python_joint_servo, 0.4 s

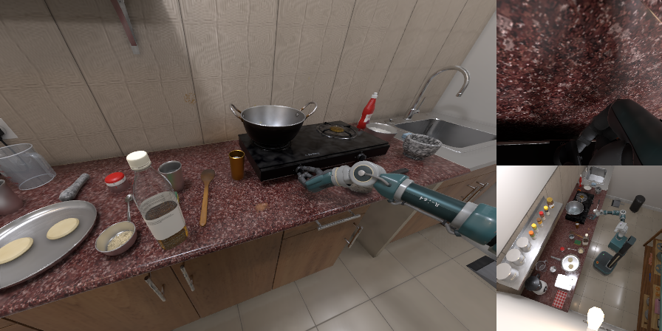R joints 89 64 -96 96 -64 31 9, 660 -191 906, 91 42 -7, -29 49 -82, 5, tips 18 33 124, 15 63 125, 7 43 68, -10 41 60, -21 40 55. Torso joints 556. Base. Head 2 35. Camera 140 0 1295, 82 3 -58, 4 -100 0
arm.servo_j([1.551, 1.116, -1.667, 1.679, -1.118, 0.537, 0.162])
arm.gripper.move(0.005)
arm.move_thumb(0.018, 0.033, 0.124)
arm.move_index(0.015, 0.063, 0.125)
arm.move_middle(0.007, 0.043, 0.068)
arm.move_ring(-0.010, 0.041, 0.060)
arm.move_little(-0.021, 0.040, 0.055)
torso.move(0.556)
base.move(0.000, 0.000, 0.000)
head.move(0.040, 0.611)

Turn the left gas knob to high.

arm.servo_j([1.591, 1.109, -1.701, 1.697, -1.314, 0.576, 0.039])
arm.gripper.move(0.000)
arm.move_thumb(0.014, 0.038, 0.122)
arm.move_index(0.016, 0.053, 0.123)
arm.move_middle(0.007, 0.044, 0.068)
